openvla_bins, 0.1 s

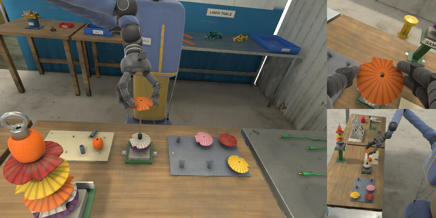R -79 -27 651, 16 97 -16, -89 8 -44, 75, tips 0 -53 176, 15 38 178, -15 51 178. Base. Camera 655, 9 -80 -60

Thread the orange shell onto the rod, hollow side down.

128 129 128 128 129 127 101 128 128 128 128 128 128 128 128 128 128 128 128
